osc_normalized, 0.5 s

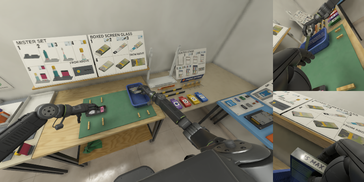R 647 -213 115, 64 45 -62, 62 16 77, 15, tips 13 25 104, 18 53 105, 4 53 105, -11 53 101, -23 50 92. L 493 161 159, 6 -16 -99, -34 93 -17, 81, tips 13 23 96, 17 -101 97, 3 -101 98, -10 -102 95, -23 -98 78. Base. Camera 131 -25 662, 67 -22 -71, -31 -95 0

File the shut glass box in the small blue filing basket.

[-0.026, 0.007, -0.061, 0.006, 0.199, -0.002, 0.46, -0.006, -0.108, 0.027, 0.007, 0.075, 0.020, 0.000, 0.052, 0.012, 0.000, 0.022, 0.001, 0.000, 0.021, 0.000, 0.000, 0.000, 0.000, 0.000, 0.000, 0.000, -1.00, 0.000, 0.000, 0.000, 0.000, 0.000, 0.000, 0.000, 0.000, 0.000, 0.000, 0.000, 0.000, 0.000, 0.000, 0.000, 0.000, 0.000, 0.000]
